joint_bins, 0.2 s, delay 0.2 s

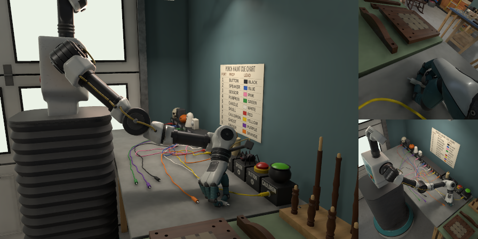R joints 41 20 39 -19 -98 140, 452 -539 -5, 12 -22 -97, -87 -49 0, 0, tips 18 34 106, 21 55 108, 6 44 66, -9 40 58, -21 40 53. Torso joints 327. Base. Camera 109 -1243 419, 28 94 -19, 96 -29 -2

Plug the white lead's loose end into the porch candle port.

126 129 139 129 119 124 1 128 125 130 127 131 130 128 129 127 128 129 127 128 129 127 128 128 128 128
